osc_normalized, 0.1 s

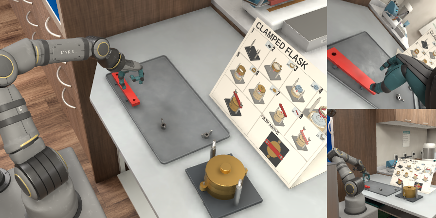R 424 286 73, 0 -1 -100, 100 -5 0, 29, tips 13 11 105, 13 68 106, 5 37 62. Base. Camera 27 -698 1038, 32 62 -72, 89 -46 0

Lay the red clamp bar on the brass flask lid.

[-0.005, 0.052, -0.034, -0.004, -0.008, 0.014, 0.28, 0.000, 0.000, 0.000, 0.000, 0.000, 0.000, 0.000, 0.000, 0.000, 0.000, 0.000, 0.000]
